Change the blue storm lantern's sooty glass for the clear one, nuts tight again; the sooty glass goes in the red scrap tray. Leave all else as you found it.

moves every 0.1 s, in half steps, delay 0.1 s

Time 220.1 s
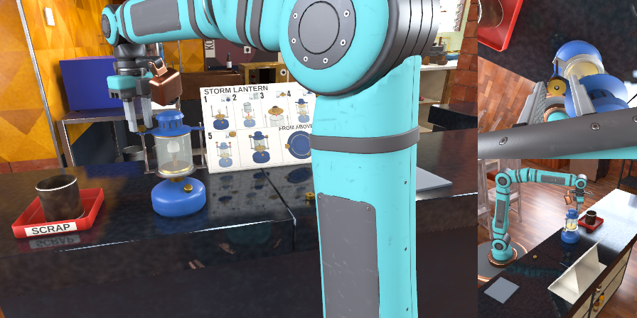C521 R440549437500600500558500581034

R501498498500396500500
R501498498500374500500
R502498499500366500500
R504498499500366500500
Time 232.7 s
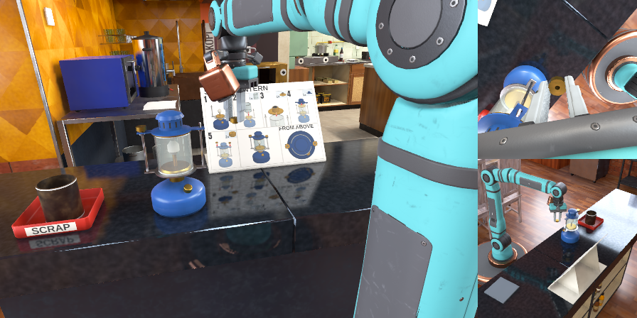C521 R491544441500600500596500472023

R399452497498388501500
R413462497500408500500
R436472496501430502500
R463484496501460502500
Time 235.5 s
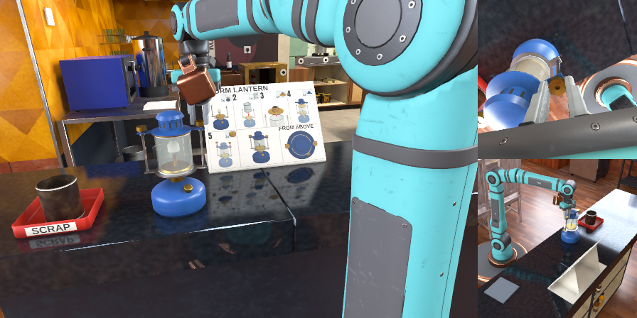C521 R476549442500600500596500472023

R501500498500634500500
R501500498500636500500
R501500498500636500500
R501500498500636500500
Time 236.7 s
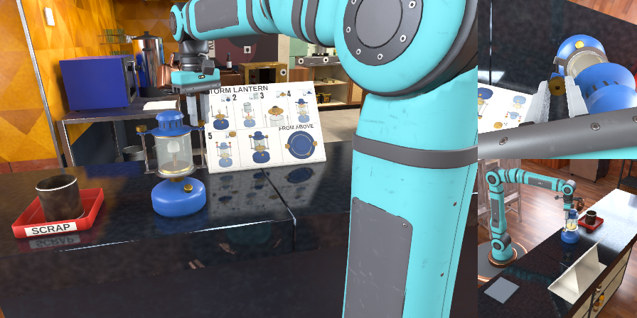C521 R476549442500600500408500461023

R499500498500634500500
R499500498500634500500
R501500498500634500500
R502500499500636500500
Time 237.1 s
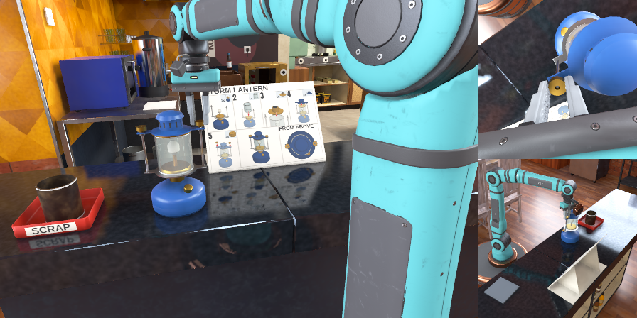C521 R476549442500600500404500528023

R502500499500636500500
R502500499500636500500
R502500499500634500500
R500500500500634500500
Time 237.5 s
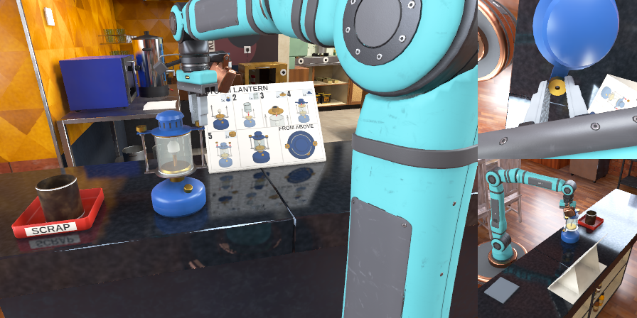C521 R476549442500600500452500588023

R500500500500634500500
R502500499500636500500
R502500499500636500500
R502500499500636500500
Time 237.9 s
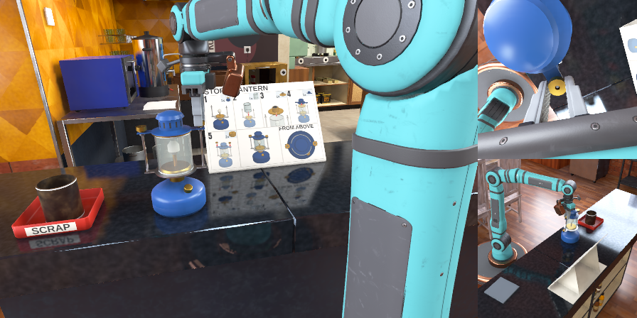C521 R476549442500600500528500596023

R501500498500628500500
R501500498500592500500
hold
hold
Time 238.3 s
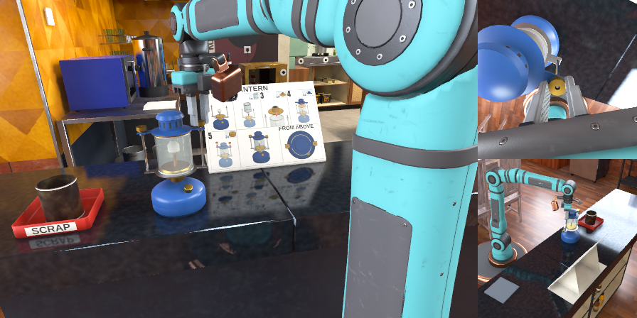C521 R476549442500600500576500565023

R501500498500504500500
hold
hold
R501500498500500500511
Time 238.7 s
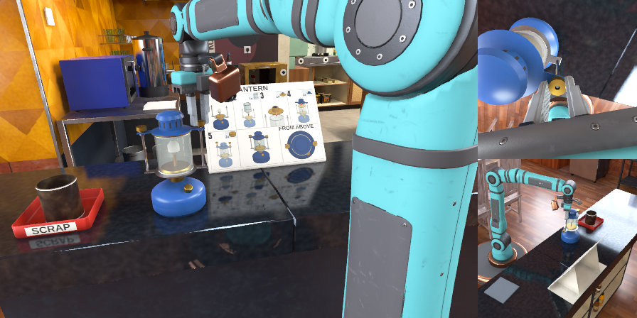C521 R476549442500600500577500564023

hold
hold
hold
R501496498500478500500
R500496500500436500500
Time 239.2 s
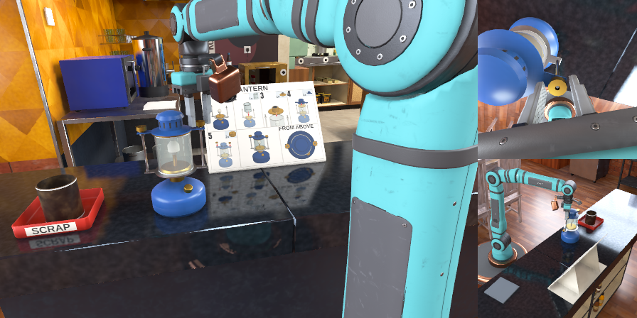C521 R476549442500600500577500564034

R500496500500396500500
R500498500500374500500
R501498498500366500500
R501498498500366500500
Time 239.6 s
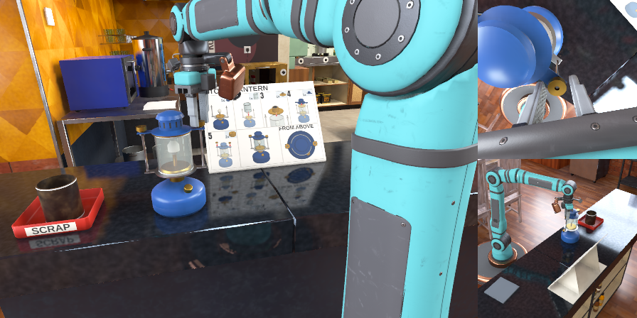C521 R476549443500600500520500598034

R501498498500366500500
R501498498502366499500
R501498498502366499500
R501498498501366502500
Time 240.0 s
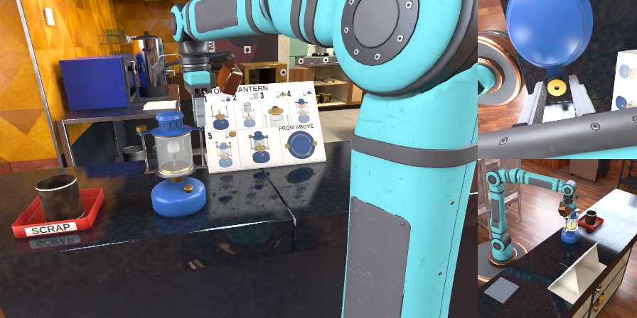C521 R476549443500600500445500584034

R501498498500366500500
R501498498500366500500
R501496498500366500500
R501496498501366502500
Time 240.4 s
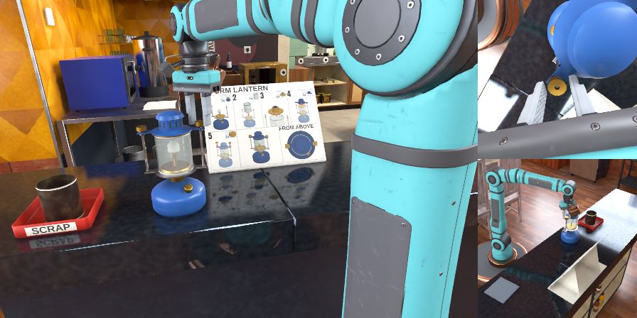C521 R476549442501600500402501520034

R502498499501366502500
R501498498500366500500
R499498498500366500500
R499498498500366500500
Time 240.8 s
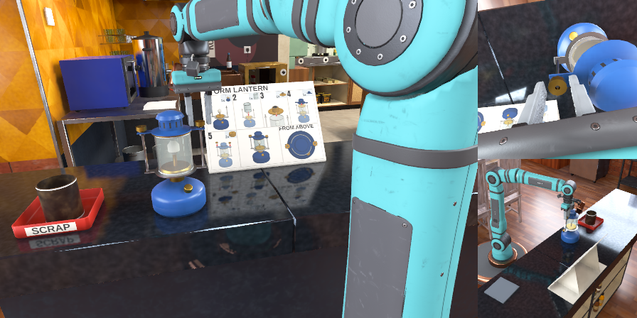C521 R476549442500600500412500453034

R502498499500366500500
R502498499500366500500
R501496498500366500500
R499496498498366501500
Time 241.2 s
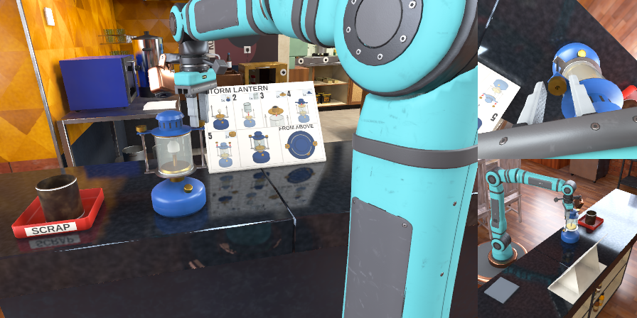C521 R476549442500600500471500404034

R501498498498366501500
R501498498500366500500
R501498498500368500500
R501496498500368500500
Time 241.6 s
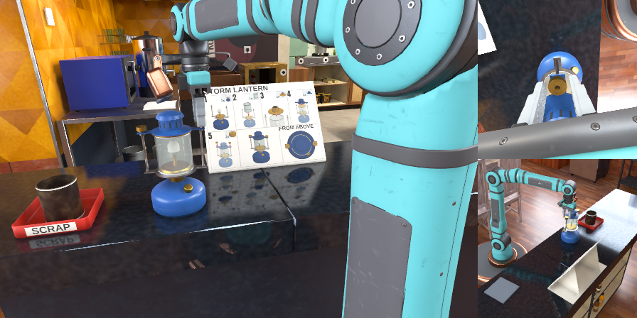C521 R476549442500600500547500412034

R500498500500366500500
R500498500500366500500
R501498498500390500500
R501498498500432500500
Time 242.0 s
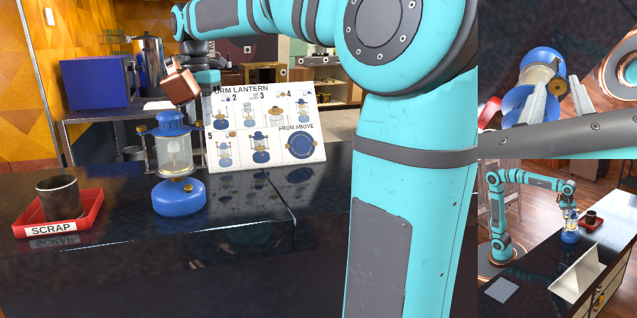C521 R476549443500600500595500470034

R501498498500470500500
hold
R499498498500500500466
hold
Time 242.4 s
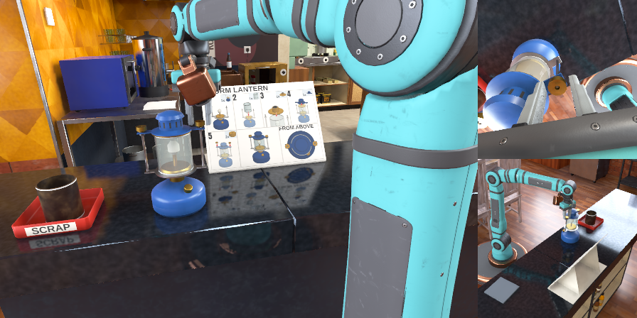C521 R476549442500600500600500491023

hold
R501498498500500500500
R501498498500522500500
R501498498500564500500
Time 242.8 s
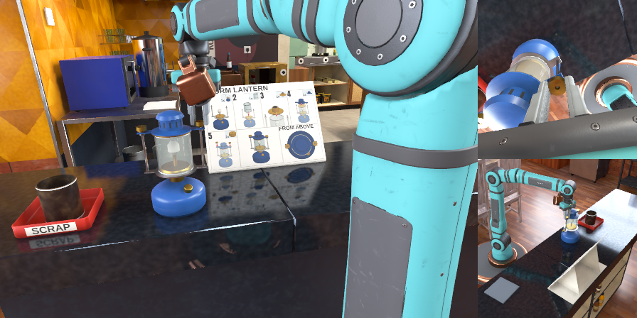C521 R476549442500600500599500488023

R501498498500604500500
R501498498500626500500
R501498498500632500500
R501498498500634500500
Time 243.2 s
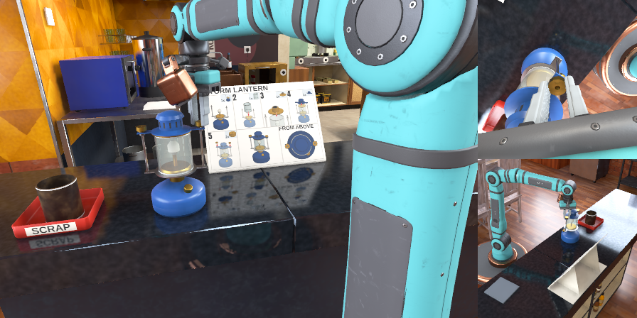C521 R476549442500600500572500430023

R501498498500634500500
R501498498500634500500
R501498498500634500500
R501498498500634500500
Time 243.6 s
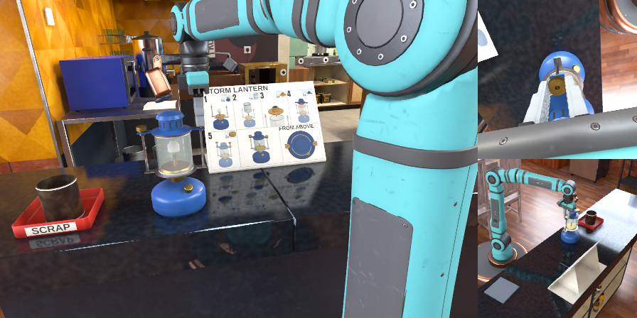C521 R476549442500600500491500400023

R501498498500634500500
R499498498500634500500
R499498498500634500500
R501498498500634500500
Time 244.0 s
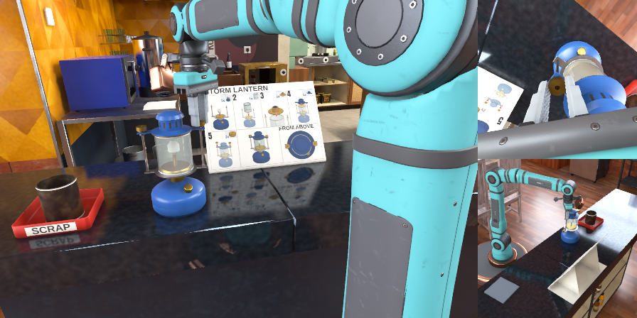C521 R476549442500600500430500428023

R501498498500634500500
R501498498500634500500
R501498498500634500500
R501498498500634500500
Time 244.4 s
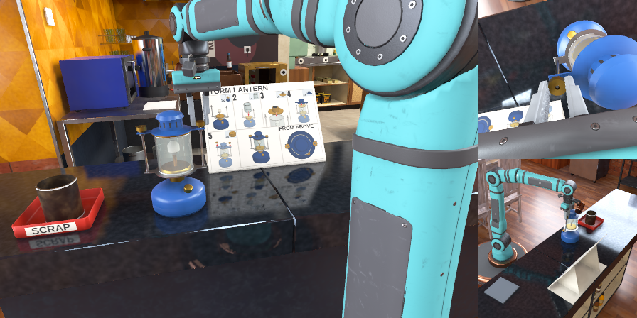C521 R476549442500600500400500499023

R501498498500634500500
R501498498500634500500
R501498498500634500500
R501498498500634500500
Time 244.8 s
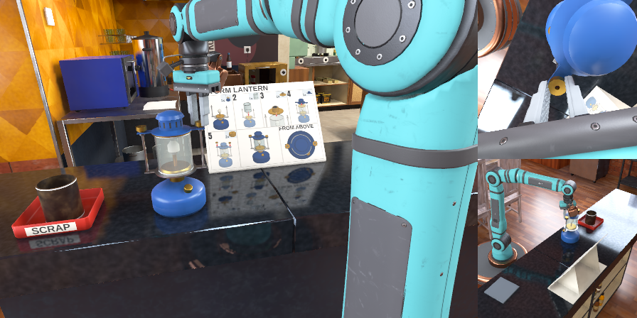C521 R476549442500600500428500570023

R501498498500634500500
R501498498500634500500
R501498498500634500500
R501498498500634500500
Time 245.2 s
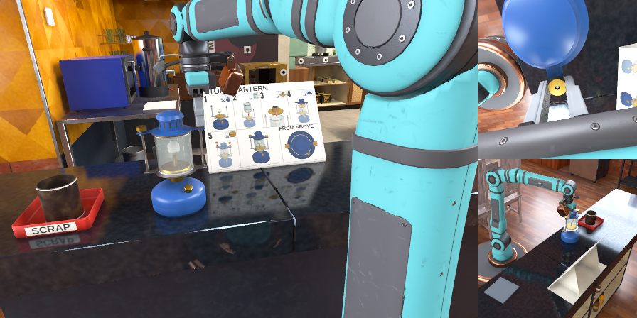C521 R476549442500600500499500600023

R501498498500634500500
R501498498500634500500
R501498498500612500500
R501498498500570500500
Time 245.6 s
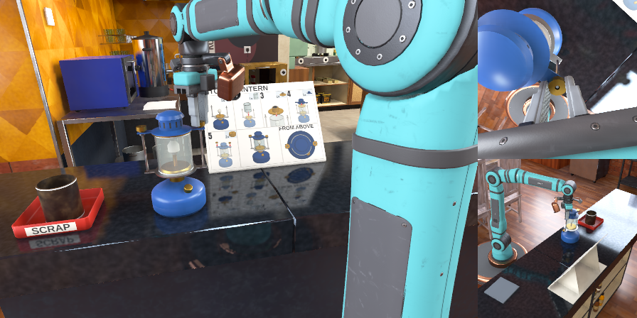C521 R476549442500600500568500573023

hold
hold
hold
hold
R501498498500500500511
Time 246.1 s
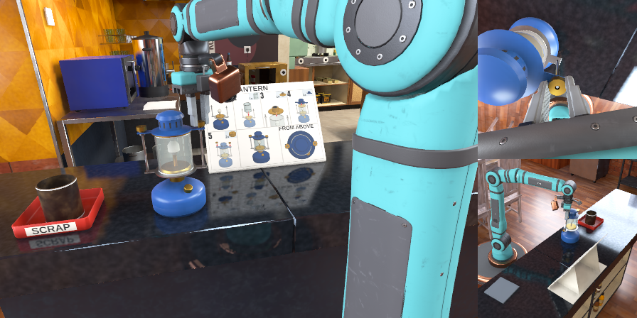C521 R476549442500600500577500563023

hold
hold
hold
R500498500500476500500
R500498500500434500500
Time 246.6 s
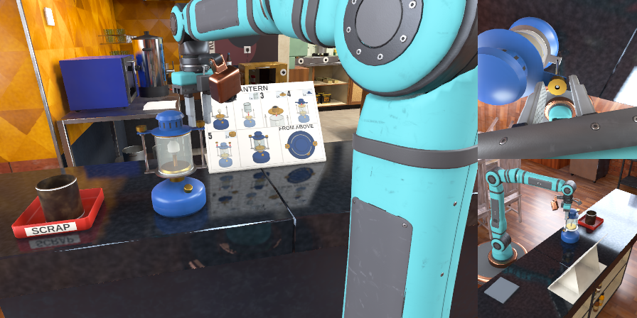C521 R476549442500600500577500564034

R500498500500396500500
R501498498500374500500
R501496498502368499500
R501496498502366499500
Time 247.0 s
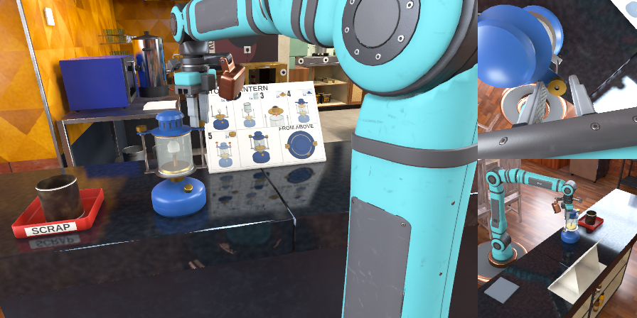C521 R476549442500600499530501595034

R501496498500366500500
R501498498500366500500
R501498498500366500500
R499498498501366502500
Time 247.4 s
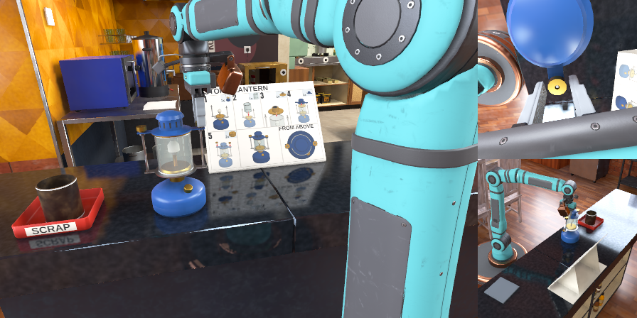C521 R476549442500600500454501589034

R499498498501366502500
R499498498500366500500
R501498498500366500500
R501498498500366500500
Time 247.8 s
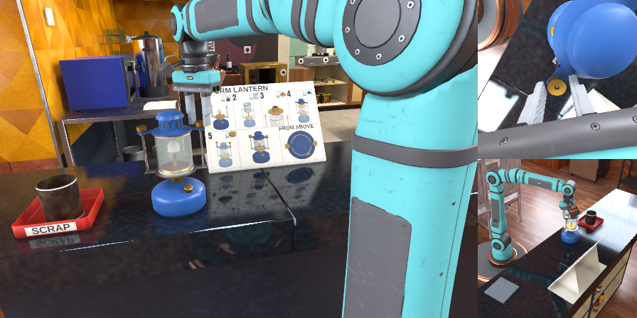C521 R476549442500600500402500520034

R502498499501366502500
R502498499501366502500
R502498499501366502500
R501498498500366500500
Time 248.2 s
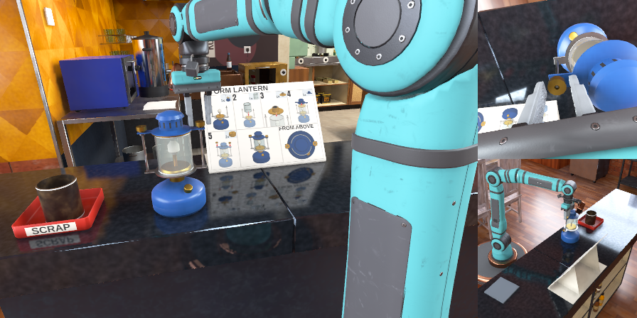C521 R476549442500600500412500453034

R501498498500366500500
R501498498500366500500
R501498498500366500500
R501498498500366500500
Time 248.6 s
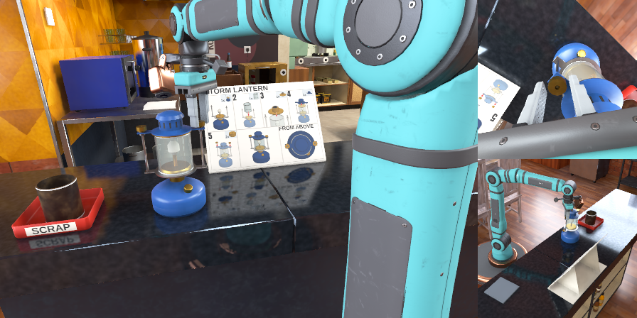C521 R476549442500600500470500404034

R499496498500366500500
R499496498500366500500
R500498500500366500500
R502498499500366500500
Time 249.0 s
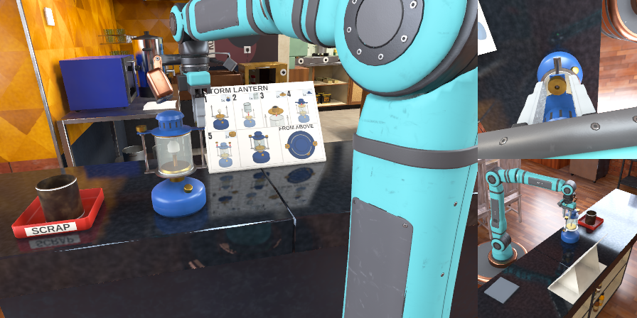C521 R476549442500600500547500412034

R502498499500366500500
R501498498500366500500
R501498498500390500500
R501498498499432498500
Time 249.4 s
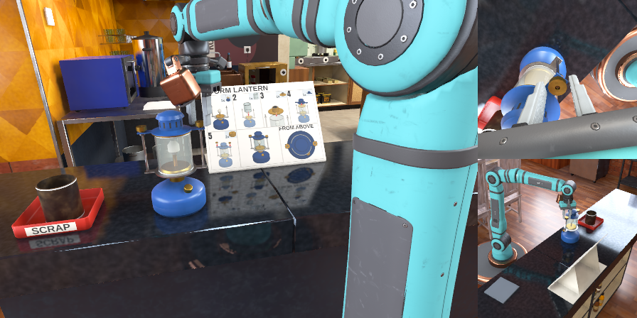C521 R476549442500600500596501470034

hold
hold
R499498498500500500466
hold
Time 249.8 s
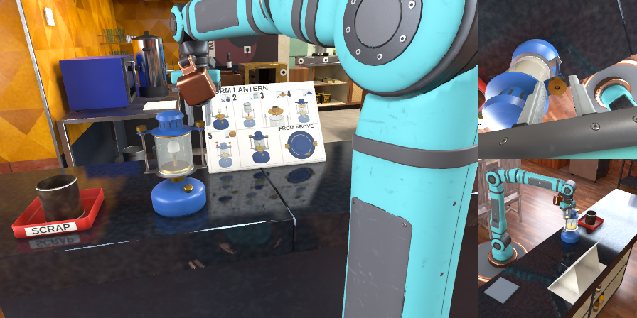C521 R476549442500600500600500491034

hold
hold
R501498498500524500500
R501498498500566500500
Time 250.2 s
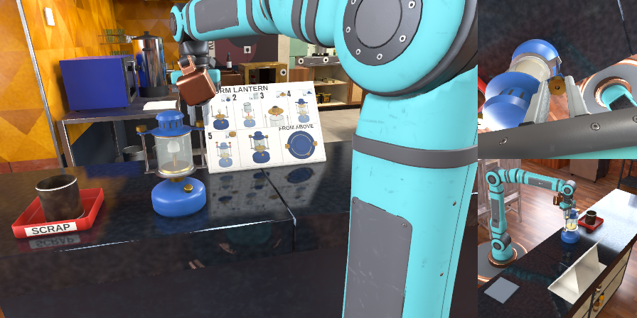C521 R476549442500600500599500490023

R501498498500604500500
R499498498500626500500
R499498498500632500500
R499498498500634500500
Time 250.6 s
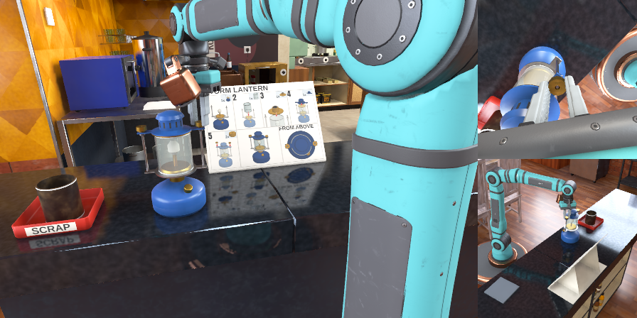C521 R476549442500600500578500437023

R499498498500634500500
R499498498500634500500
R499498498500634500500
R499498498500634500500
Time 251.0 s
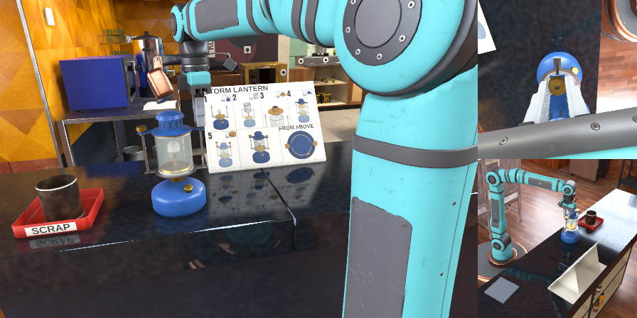C521 R476549442500600500511500401023

R499498498500634500500
R499498498500634500500
R499498498502634499500
R499498498502634499500
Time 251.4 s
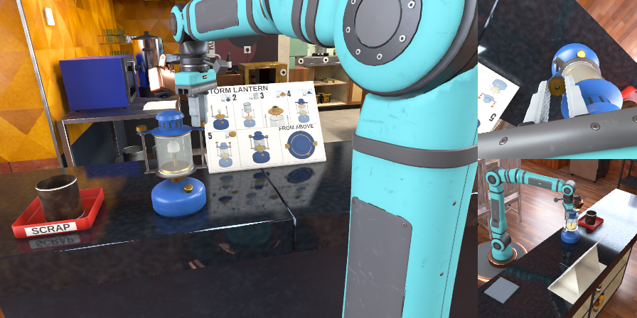C521 R476549442500600500437500422023

R500498500500634500500
R500498500500634500500
R500498500500634500500
R501498498500634500500
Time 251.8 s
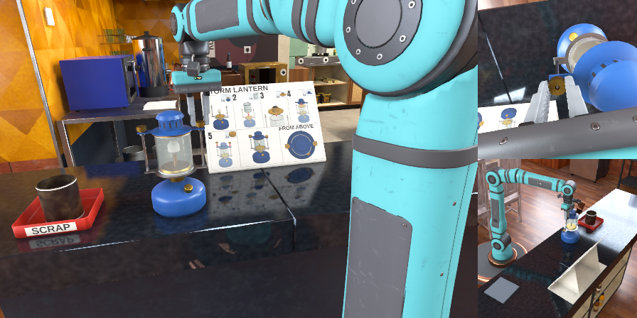C521 R476549442500600500400500499023

R501498498500634500500
R501498498499634498500
R501498498499634498500
R501498498499634498500
